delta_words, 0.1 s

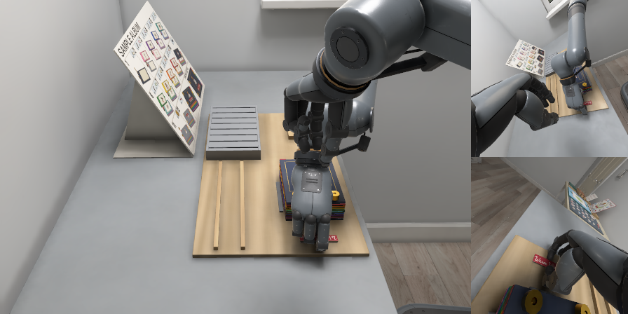R 136 573 634, 1 100 0, -19 0 -98, 3, tips 17 32 107, 25 58 109, 6 44 66, -13 40 59. L 110 330 553, 0 100 0, 34 0 -94, 21, tips 17 -28 123, 25 -65 125, 6 -66 125, -13 -40 66. Base. Camera 582, -1 53 85, 100 1 0

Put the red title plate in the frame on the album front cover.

R up 9 tipaway 0 close 3t501503499i500496498m500501498r500501499 L right 0t500500500i500500500r500499499
